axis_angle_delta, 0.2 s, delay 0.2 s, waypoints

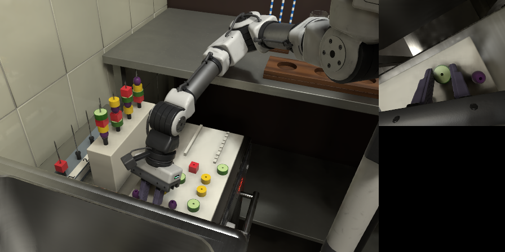R 495 299 35, -7 36 -93, 99 17 -1, 28. Base. Camera 54 607 664, 57 -57 -59, -70 -71 1

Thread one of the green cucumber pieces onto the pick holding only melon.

position: 1.0 0.3 8.5; rotation: 0.51 -0.59 0.63 0.7; gripper: 2.6
base: 0.0 0.0 0.0
